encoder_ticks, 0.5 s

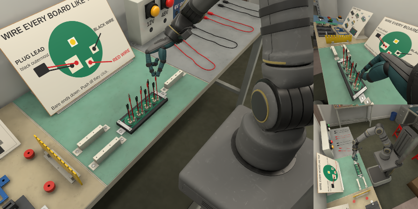R joints 40 28 14 110 48 56 -81, 438 -37 130, -26 39 -88, 85 53 -2, 0, tips 13 32 105, 14 45 106, 6 36 59. Torso joints 534. Base. Camera 18 404 635, 47 -49 -73, -75 -66 -4
2498,2362,2210,3295,2591,2687,1123,0,13,32,105,14,45,106,6,36,59,534,0,0,2048

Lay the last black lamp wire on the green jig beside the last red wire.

2498,2371,2210,3295,2593,2679,1115,0,12,36,104,14,42,105,6,36,59,534,0,0,2048
